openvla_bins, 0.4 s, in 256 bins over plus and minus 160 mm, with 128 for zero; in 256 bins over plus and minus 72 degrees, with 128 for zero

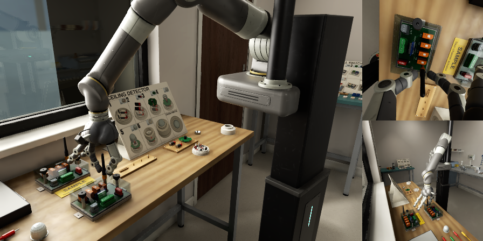R -261 160 925, -1 95 33, -89 -16 44, 21, tips 0 -24 176, 30 123 158, 0 21 178, -30 123 158. Base. Camera 550, 1 -95 -32

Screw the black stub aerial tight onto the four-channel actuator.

128 128 128 129 52 102 35 128 128 128 128 129 127 128 128 128 128 128 128 128 128 128
